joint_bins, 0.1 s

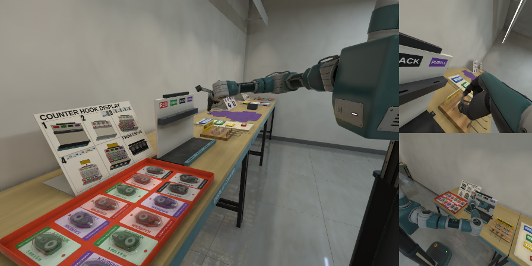R joints 67 72 -75 102 15 -100 111, 542 -523 223, 26 -46 -85, 11 -86 50, 9, tips 15 31 124, 15 64 125, 6 45 63, -10 44 56, -22 41 51. Torso joints 713. Base. Camera 400 586 400, 16 -94 -28, -98 -18 2

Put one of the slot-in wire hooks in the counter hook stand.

131 116 132 124 130 120 128 0 128 128 128 128 128 128 128 128 128 128 128 128 128 128 128 128 128 128 128
